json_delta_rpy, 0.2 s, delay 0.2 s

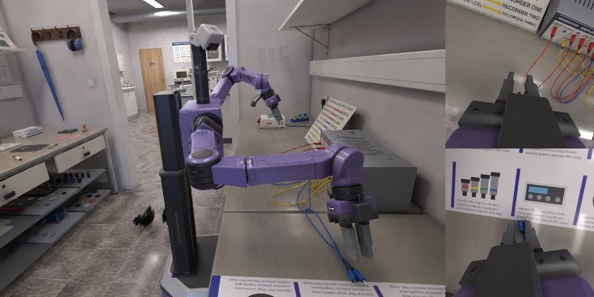R 424 -682 69, 8 -42 -91, -98 -18 0, 23. L 427 130 223, 43 1 -90, 0 -100 -1, 26. Base. Camera 126 -1136 486, 0 95 -31, 100 -2 -6

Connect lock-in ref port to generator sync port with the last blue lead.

{"right": {"position": {"x": 2.3, "y": -10.7, "z": -15.2}, "rotation": {"roll": 0.0, "pitch": 0.1, "yaw": -0.4}, "grip": 0.22}}
